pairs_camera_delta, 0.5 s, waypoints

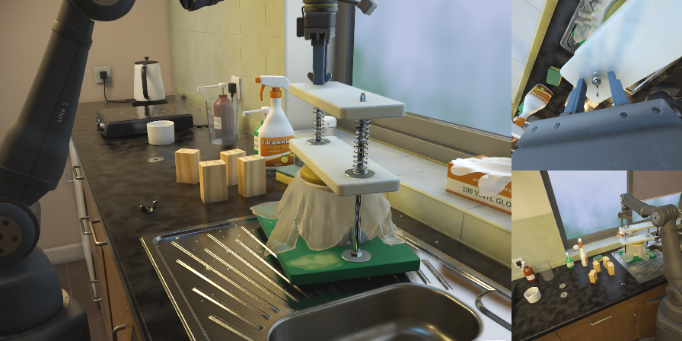R 127 -185 969, 2 95 30, -23 30 -93, 40. Camera 437, -2 -95 -30

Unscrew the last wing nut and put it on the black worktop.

position x=+0 y=+0 z=+0 grip=-27
